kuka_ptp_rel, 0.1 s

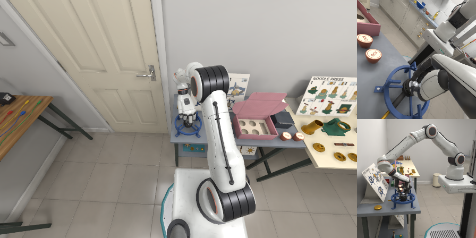R joints -16 47 81 -38 111 141, 540 112 98, -4 -1 -100, -94 -34 4, 16, tips 22 48 176, 33 83 177, 8 88 177, -14 59 81, -31 59 73. Torso joints 573. Base. Camera 16 161 829, 58 3 -81, 5 -100 0

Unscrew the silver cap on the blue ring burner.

PTP_REL {A1 -2.50, A2 -1.97, A3 3.55, A4 -3.64, A5 -4.31, A6 -4.18}
GRIP(1.1)
SET_thumb({thumb_x -0.8, thumb_y -0.4, thumb_z 1.1})
SET_index({index_x 0.8, index_y 1.5, index_z 0.2})
SET_middle({middle_x 0.3, middle_y 0.6, middle_z 0.9})
